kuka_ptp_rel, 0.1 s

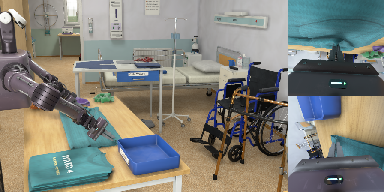R joints 84 70 -121 124 -7 -50 16, 512 -237 878, 76 0 -65, -65 0 -76, 4. L joints 83 88 -120 137 -11 -49 100, 440 266 899, 72 1 -69, -1 100 0, 3. Torso joints 721. Base. Camera 142 -1726 1530, 33 90 -27, 94 -34 0

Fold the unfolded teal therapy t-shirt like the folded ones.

R: GRIP(0.0)
L: PTP_REL {A1 -0.71, A2 0.32, A3 -0.50, A4 0.24, A5 1.82, A6 -0.15, A7 -1.52}
L: GRIP(5.4)
